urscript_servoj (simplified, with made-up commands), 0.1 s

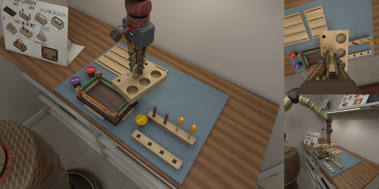R joints -9 8 29 90 0 53 -4, 585 84 247, 0 0 -100, 22 -98 0, 11. Torso joints 312. Base. Camera 358 -326 695, 32 52 -79, 87 -49 3
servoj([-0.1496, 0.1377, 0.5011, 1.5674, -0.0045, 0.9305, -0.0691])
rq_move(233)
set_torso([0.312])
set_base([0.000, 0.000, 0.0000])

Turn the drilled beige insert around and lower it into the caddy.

servoj([-0.1849, 0.0990, 0.5118, 1.6096, -0.0005, 0.9186, 0.2205])
rq_move(255)
set_base([0.000, 0.000, 0.0001])
